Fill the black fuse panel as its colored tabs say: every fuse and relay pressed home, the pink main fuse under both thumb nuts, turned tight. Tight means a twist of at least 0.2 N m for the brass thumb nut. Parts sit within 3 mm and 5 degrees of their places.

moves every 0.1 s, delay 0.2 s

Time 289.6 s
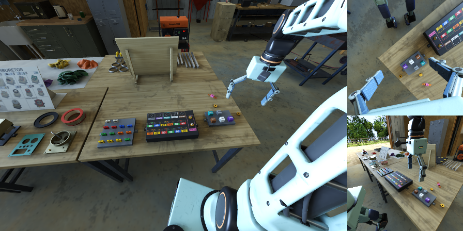C550 R579591350500600500405500531138e546501271

hold
B504503500
B515509500
B529517500
B540523500
B543525500
B538522499
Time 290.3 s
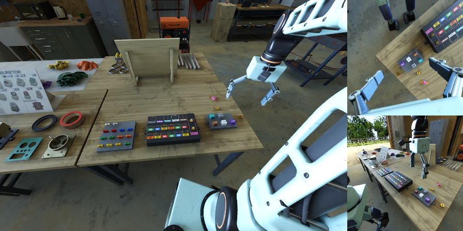C550 R579591350500600500405500531138e547501269

B529517499
B514509500
hold
hold
hold
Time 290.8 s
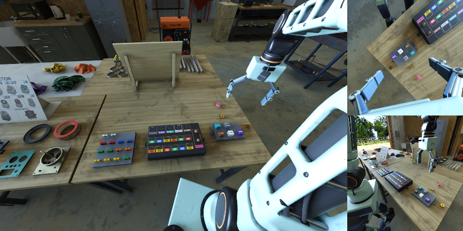C550 R579591350500600499405500531138e547501271

hold
hold
hold
R490503497500498500460
R479506494500495500460
R465509490500489500460
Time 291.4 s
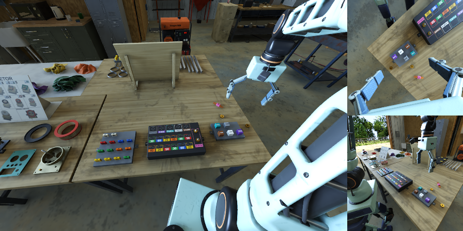C550 R579591350500600500405500531138e546501271

R455511488500484500460
R448513486500482500460
R448513485500482500460
R449514485500481501460
R448514485500481501460
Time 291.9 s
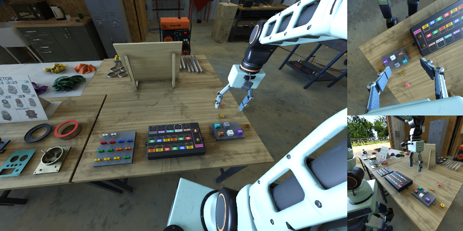C550 R559596344500600500400500509089e541499263

R447514485499481501470
R448513485499482501500
R448514486500482501500
R447514485500481501500
R447514485500481501500
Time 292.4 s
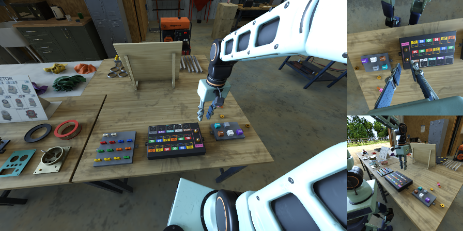C550 R530604336500600499404500474030e537498257

R448513486500482501500
R448513485500482501500
R448514485500482501500
R449514485500481501500
R448514486500481501500
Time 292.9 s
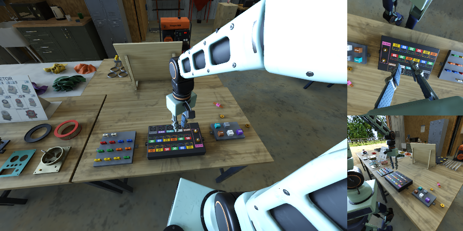C550 R502612328500600500419500442030e534499259

R448514486500482501500
R447514485500482501500
R448514485499482501500
R448513485500482501500
R449513485500481501500
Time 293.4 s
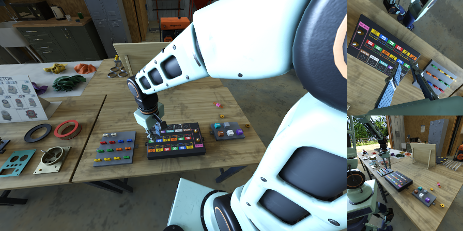C550 R473620320501600500444500417030e527501271

R449514485500481501500
R448514485500482502500
R448514485500482502500
R449516485500481501500
R453520487500482501500
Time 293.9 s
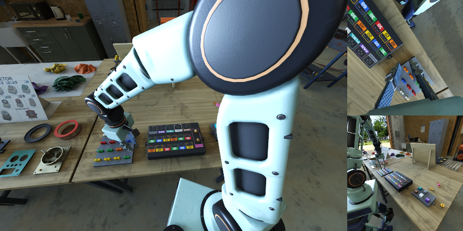C550 R445627312500600499477499403030e513509285

R463525490501485501500
R475528493501489501500
R487524496500493501500
R496516500
R500508501
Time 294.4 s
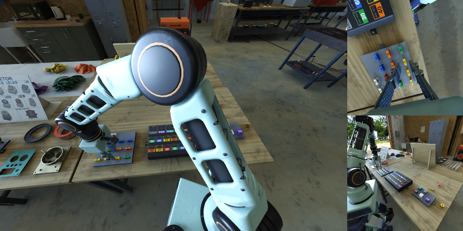C550 R423637306501600500505500400030e495522293

hold
hold
hold
hold
R501505502500500500492
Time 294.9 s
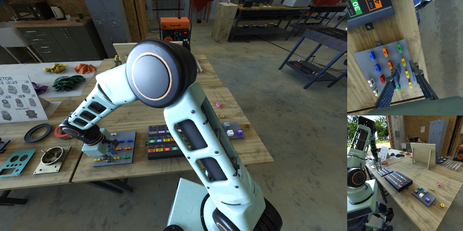C550 R421644305500600499509499400030e493525295

R503510503
R503516503501500500500
R501518502
R500514500
R500509500
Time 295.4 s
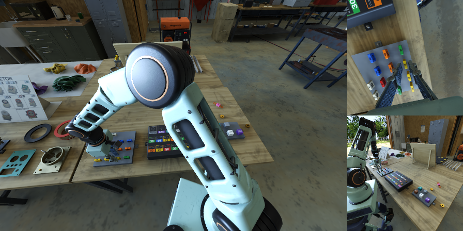C550 R422649306500600500509500400022e492526296

R500504500
hold
R501500500
hold
R500500500500500500478
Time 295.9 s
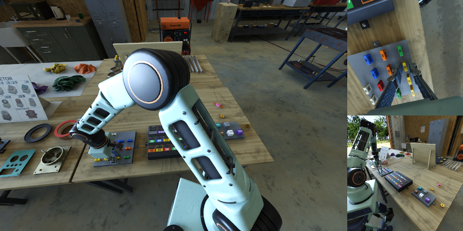C550 R422652306500600500509500400022e490528297

hold
hold
hold
hold
hold
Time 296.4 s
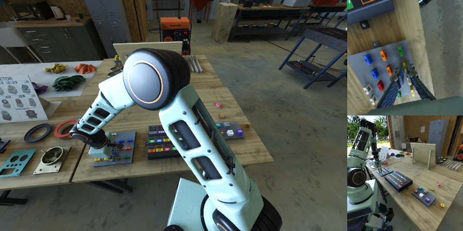C550 R422652306500600500509500400008e491528297

R500498500
R500490500
R503480501
R513469503
R526465504
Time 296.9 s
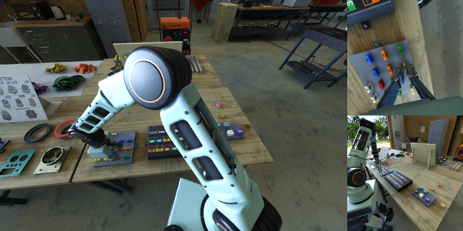C550 R422649306500600500509500400008e491527296

R539472507
R548483509
R552491510
R554495510
R554497510
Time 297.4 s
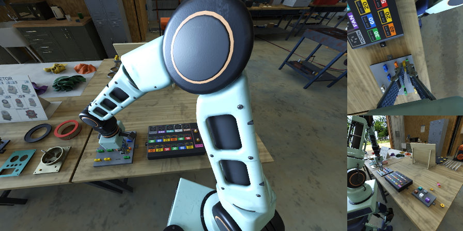C550 R441635310499600500509501400008e508514291

R554497510
R555497510
R555497511
R554497511
R554497510
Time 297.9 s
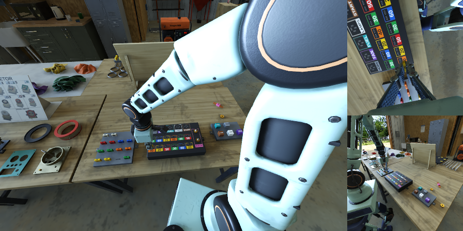C550 R471634315499600500509500400008e525505282

R554497510
R554497510
R554497510
R553499510
R544507508
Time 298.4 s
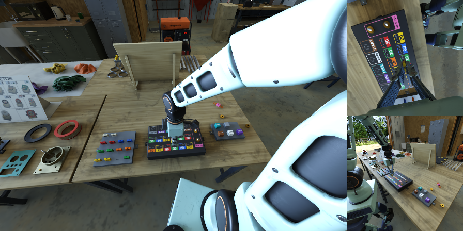C550 R498632320499600500509500400008e535500270

R534514507
R518516504
R505513501
R500508500
hold
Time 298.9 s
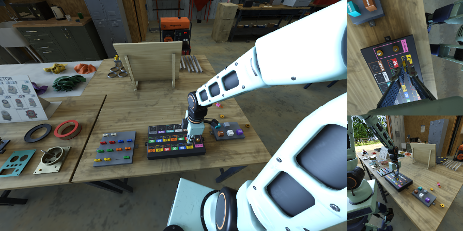C550 R519637324499600499509499400008e540501270

R500501500
hold
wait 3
R500503500
R501505500
R502506500
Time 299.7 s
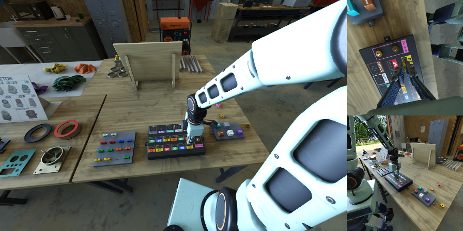C550 R519639324499600500509500400008e540501272

R501507500
R500510500
R501512500
R500510500
R500509500
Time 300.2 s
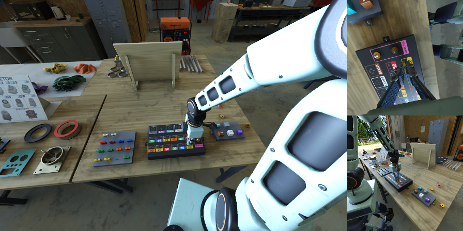C550 R519643324499600500509500400008e541502276

R500510500
R500509500
R500510500
hold
R500506500
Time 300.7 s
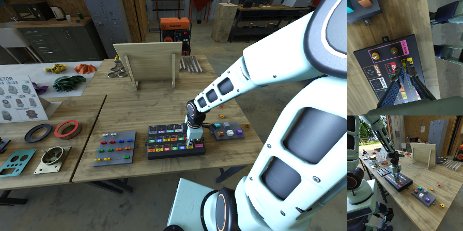C550 R519645325499600500509500400007e541503279

R500500500
R500499500
hold
hold
R500499500500500500514
hold
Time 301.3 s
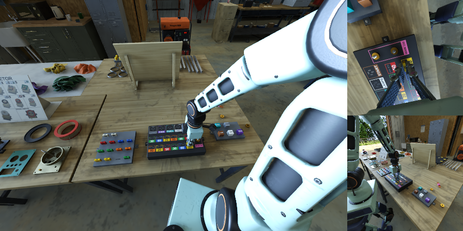C550 R519645324499600500509500400008e541503278

hold
hold
hold
hold
R500495500
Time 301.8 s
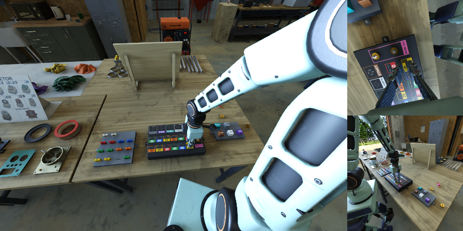C550 R519645324499600500509500400022e541503278

R499486500
R489481500
R470482501
R454489502
R446497503
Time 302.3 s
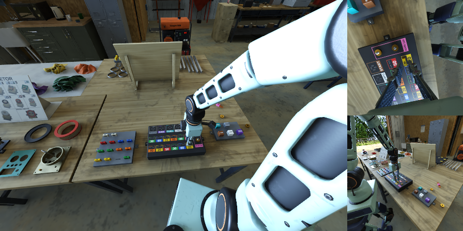C550 R516639324499600500509500400022e540502274

R444503503
R444504503
R445504502
R445504502
R446504503
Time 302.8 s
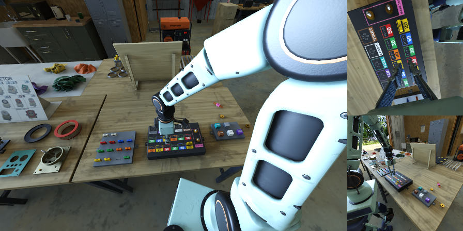C550 R486638326500600500509500400022e532505282

R445504503
R445504503
R445504502
R446504502
R445504503
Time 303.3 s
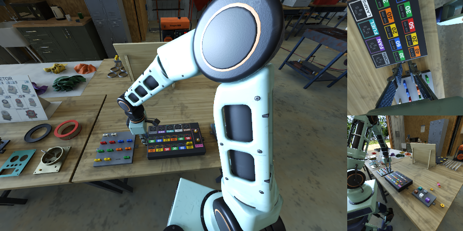C550 R459640327500600500509500400022e518513295

R445504503
R445504503
R446504502
R446504502
R454510503
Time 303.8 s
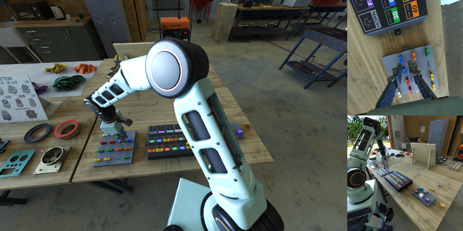C550 R426642329501600500509499400022e499526302

R465519502
R479522502
R492518501
R499511500
R500505500
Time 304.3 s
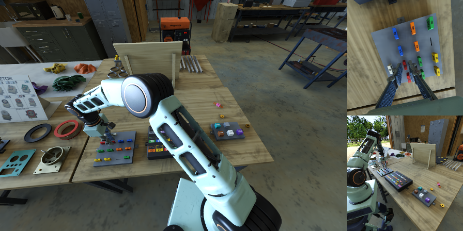C550 R408649330501600500510500400022e483543304

R500501501
hold
hold
R500500500
hold
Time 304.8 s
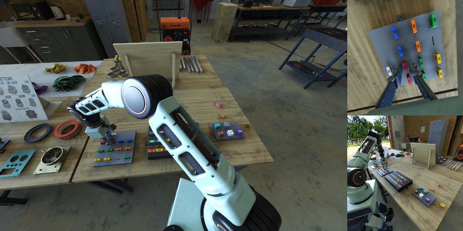C550 R407652330500600500510500400022e482544304

hold
R500500500500500499478
hold
hold
hold
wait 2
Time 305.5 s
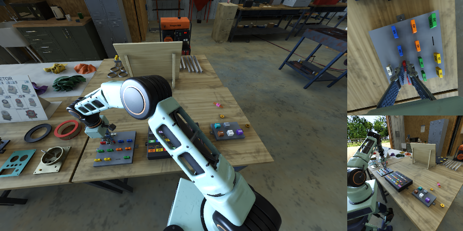C550 R407652330501600500510500400008e481544304

R500495500
R501485500
R508474500
R520466501
R534468502
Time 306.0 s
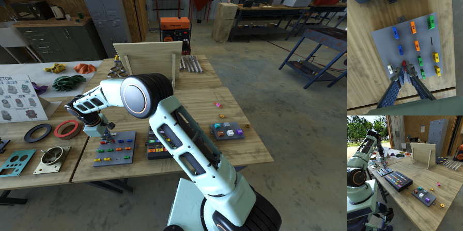C550 R408648330500600500510500400008e482543303

R546478504
R553488504
R555494504
R555497504
R555499504
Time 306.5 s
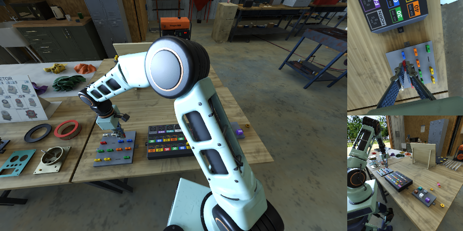C550 R427636331500600501509501400008e499526301

R555499505
R555498505
R555498504500500500500
R555498504
R555498504
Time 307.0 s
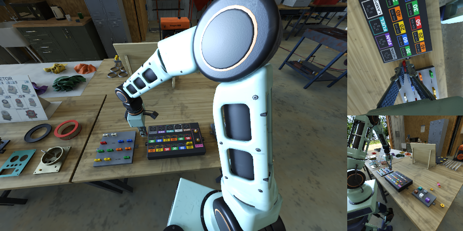C550 R460635334500600500509500400008e518514295

R556498505
R555498505
R555498504
R555498504
R555499504
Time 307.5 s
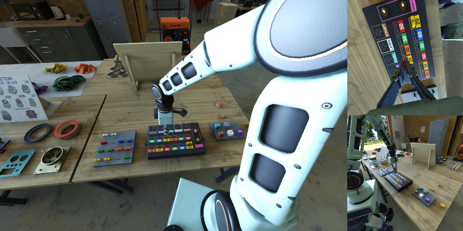C550 R491634336499600500509500400008e533506286

R550504504
R540511503
R525515503
R511516501
R502512500
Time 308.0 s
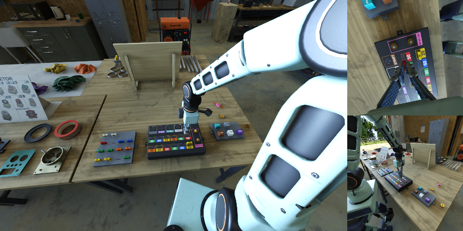C550 R515635338499600500509500400008e542504281

R499505500
R500501500
hold
hold
hold
R500502500
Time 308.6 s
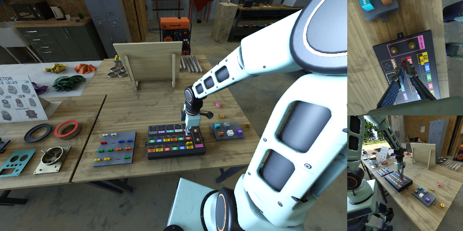C550 R518640338500600500509500400008e543505284

R501504501
R500508500
R500511500
R500511500
R500510500
R500511500
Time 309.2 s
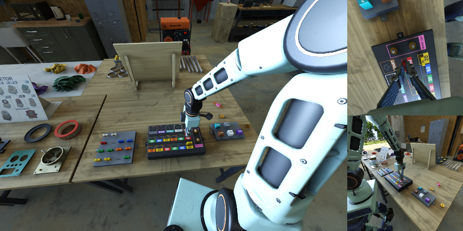C550 R518643338500600500509500400008e543507287

R500511500
R501511500499500500500
hold
R501506500
R501500500
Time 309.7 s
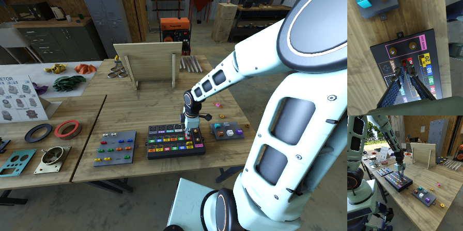C550 R518645339500600500509500400007e543508289

R501499500
hold
hold
R500500500
hold
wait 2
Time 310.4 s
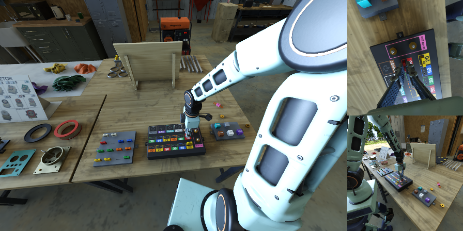C550 R518645338500600499509499400008e543507288

R500500500500500500514
hold
hold
hold
hold
hold
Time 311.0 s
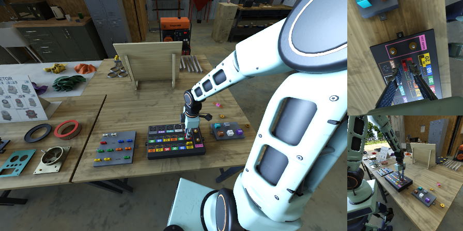C550 R518645338500600499509499400022e543507288

R500496500
R500487499
R493481499
R475481498
R457487497
R449496496
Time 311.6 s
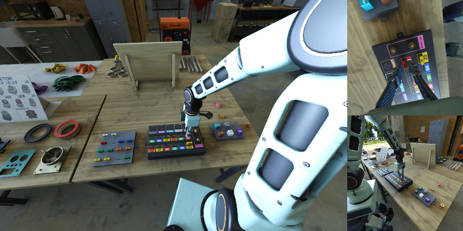C550 R517640338500600500509500400022e542505284

R446503496
R446505496
R445505496
R445504496
R446504496
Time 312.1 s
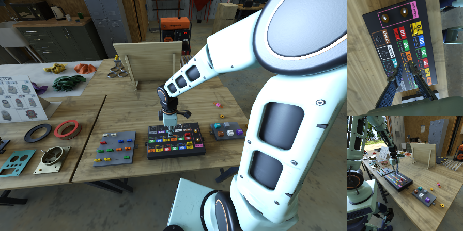C550 R493637336501600499509499400022e533508289

R446504496
R447505496
R445505496
R446504496
R446504496
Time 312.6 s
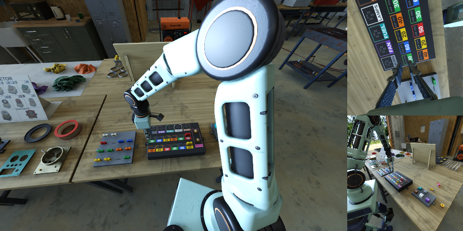C550 R460640334501600499509499400022e518515297

R446505496
R446506496
R452509497
R464517497
R477522498
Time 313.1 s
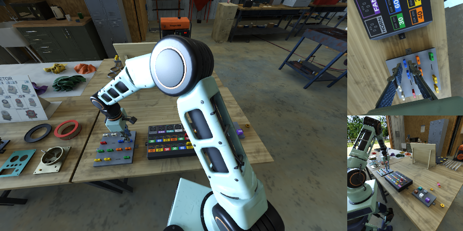C550 R431643332501600499510499400022e499527303

R490519500
R498513500
R501506500
hold
R500500501
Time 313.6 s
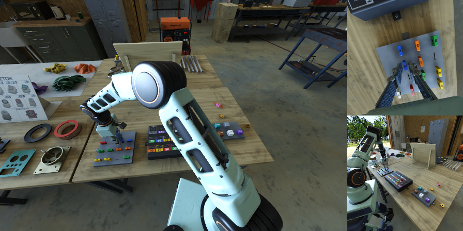C550 R420652331501600500510500400022e490537305

hold
hold
hold
R501500500500499500478
hold
R500500500
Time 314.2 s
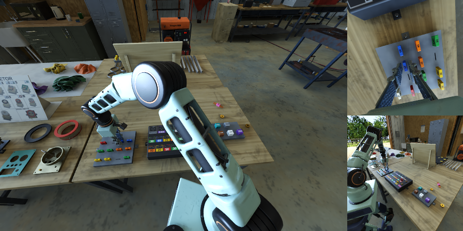C550 R420652331500600500510500400022e490537305

hold
hold
hold
hold
hold
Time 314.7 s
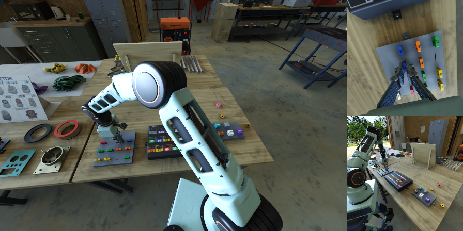C550 R420652331500600500510500401008e490537305

R500497500
R500489500
R504479499
R514468499
R526466498
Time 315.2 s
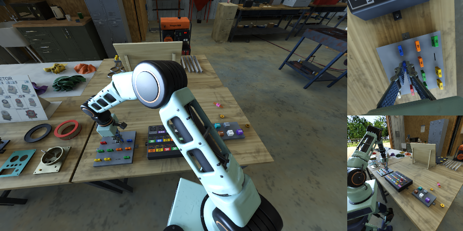C550 R420650331500600500510500401008e490536304

R538474496
R547484496
R550492496499501499500
R551496495
R551498495
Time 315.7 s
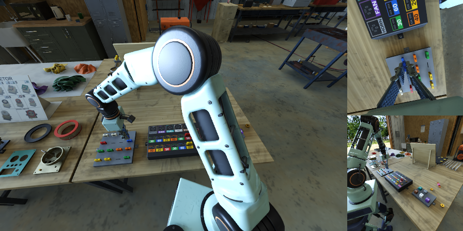C550 R436636330500600500510501401008e505521299

R552498495
R552498496
R550498496
R550498496
R552498496
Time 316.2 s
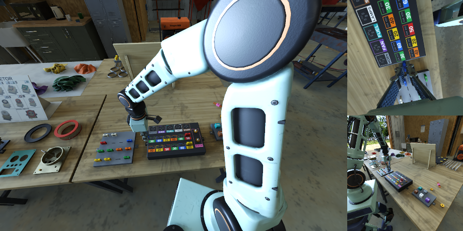C550 R464634327500600500509500400008e521509289

R551498496
R551498495
R551499496
R547502496
R537510497
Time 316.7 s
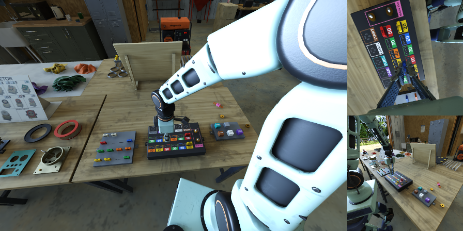C550 R492633324500600500509500400008e533503276

R524516498
R511516499
R502511500
R499506500
hold
